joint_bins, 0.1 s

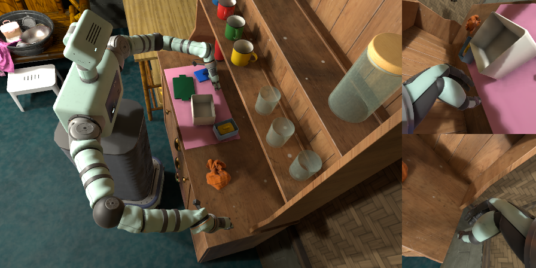R joints 83 81 -98 79 114 -36 11, 573 -436 142, 0 0 -100, 99 17 0, 25, tips 13 21 104, 18 58 105, 3 58 105. L joints 30 56 -16 95 101 -79 -23, 514 306 101, 20 7 -98, -46 88 -3, 24, tips 13 -21 105, 18 -58 105, 3 -58 105. Torso joints 319. Base. Camera 436 -675 1234, 2 51 -86, 99 8 7

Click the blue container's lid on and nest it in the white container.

128 128 128 128 128 128 128 78 128 128 128 128 128 128 128 128 128 120 134 135 124 138 128 118 79 128 128 128 128 128 128 128 128 128 128 128 128 128
